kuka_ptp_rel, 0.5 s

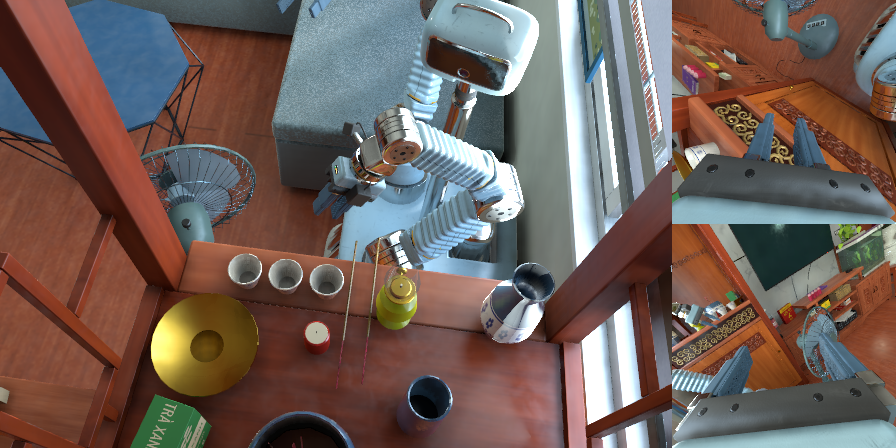R joints -18 -13 -46 97 58 94 100, 378 -316 957, 39 92 -7, 87 -39 -31, 94. L joints 32 -44 24 88 -6 97 88, 213 282 1011, 50 18 -85, -82 -21 -53, 30. Torso joints 238. Camera 129 848 1966, 6 -49 -87, -99 -14 1

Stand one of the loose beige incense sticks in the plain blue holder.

R: PTP_REL {A1 -0.01, A2 0.03, A3 0.02, A4 -0.05, A5 0.02, A6 -0.01, A7 0.04}
L: PTP_REL {A1 2.69, A2 3.10, A3 0.77, A4 -12.25, A5 -17.77, A6 15.69, A7 -22.81}
